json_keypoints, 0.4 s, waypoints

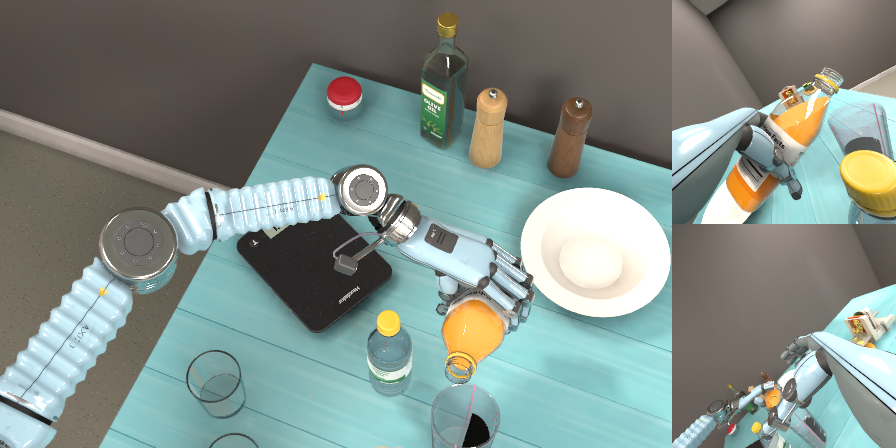R 561 -28 407, -14 96 -24, 99 14 -1, 108, tips 16 23 126, 25 155 127, 7 155 127, -11 156 122, -28 156 103. L 720 279 172, 2 -26 -97, -80 58 -17, 74, tips 16 -39 128, 24 -129 127, 6 -131 127, -11 -137 122, -27 -137 107. Camera 457 -210 1363, 8 50 -86, 96 -27 -6
{"right": {"points": [578.0, -143.2, 435.6, 497.9, -36.8, 407.6, 624.6, -18.7, 406.8], "thumb": [16.1, 22.8, 126.3], "index": [24.9, 155.3, 127.3], "middle": [6.5, 155.1, 127.3], "ring": [-11.4, 155.8, 122.5], "little": [-28.0, 155.9, 103.0]}, "left": {"points": [717.3, 309.6, 288.4, 682.2, 306.3, 164.4, 757.1, 251.7, 180.4], "thumb": [15.9, -39.4, 127.8], "index": [24.4, -129.1, 127.4], "middle": [6.2, -130.8, 127.4], "ring": [-11.4, -137.2, 122.5], "little": [-27.2, -136.8, 106.8]}}

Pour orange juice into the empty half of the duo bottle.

{"right": {"points": [577.1, -143.5, 436.0, 497.1, -37.2, 408.0, 623.8, -19.1, 407.3]}, "left": {"points": [713.3, 305.5, 286.5, 688.4, 303.8, 162.6, 750.9, 257.2, 176.0], "thumb": [15.9, -47.8, 128.6], "index": [24.2, -120.5, 127.5], "middle": [6.2, -125.0, 126.5], "ring": [-11.2, -136.2, 122.5], "little": [-27.6, -136.3, 107.0]}}
